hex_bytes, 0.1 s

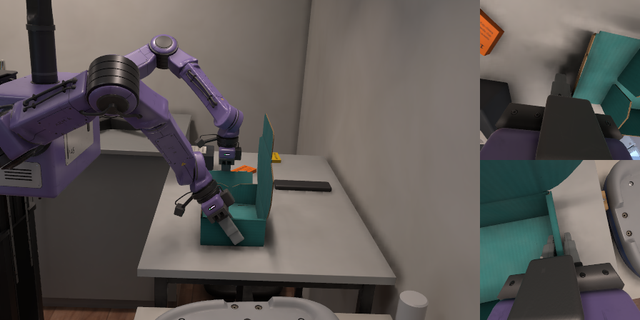R 25 573 1067, 59 80 -10, 1 -12 -99, 19. L -15 575 1434, 0 100 0, 4 0 -100, 0. Base. Camera 603, 2 33 94, 100 -6 0

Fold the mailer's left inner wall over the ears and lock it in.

800800800800800800D487FF86B7AB800800800FFF800800800
